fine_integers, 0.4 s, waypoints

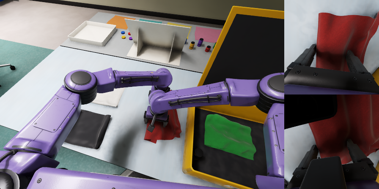R 395 -35 15, 0 -1 -100, -10 -100 0, 88. L 524 -48 15, 0 -1 -100, -10 -100 1, 87. Base. Head 6 54. Camera 123 7 644, 58 6 -81, 10 -100 0
39534,-3512,1549,31329,-1540,45,8755,52383,-4842,1544,31319,-1492,-28,8729,0,0,0,997,9502

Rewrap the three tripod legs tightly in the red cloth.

39514,-3504,1359,31333,-1541,40,8398,52383,-4842,1144,31319,-1495,-24,8219,-1,0,11,997,9512
